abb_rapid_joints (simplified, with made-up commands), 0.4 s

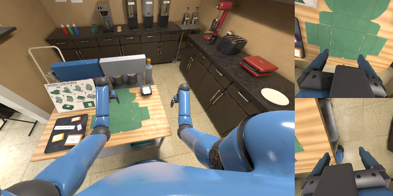R joints 19 22 83 0 -105 -19, 540 -374 145, 0 0 -100, 0 -100 0, 94. L joints -4 33 82 0 -114 4, 612 183 232, 0 0 -100, 0 -100 0, 94. Torso joints 798. Base. Camera 104 -13 896, 60 -12 -79, -19 -98 0
T_ROB_R: MoveAbsJ [19.1,22.2,83.1,0.0,-105.3,-19.1], v10, fine, tool0;
T_ROB_R: g_MoveTo 94.0;
T_ROB_L: MoveAbsJ [-3.5,32.9,81.6,0.0,-114.5,3.5], v10, fine, tool0;
T_ROB_L: g_MoveTo 94.0;
Set_torso [797.8];
Set_base [0.0,0.0,0.0];

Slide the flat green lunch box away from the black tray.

T_ROB_R: MoveAbsJ [19.5,22.1,83.1,0.2,-105.2,-19.5], v300, fine, tool0;
T_ROB_L: MoveAbsJ [-4.0,32.8,82.0,-0.2,-114.8,3.9], v300, fine, tool0;
Set_base [28.4,86.7,0.0];
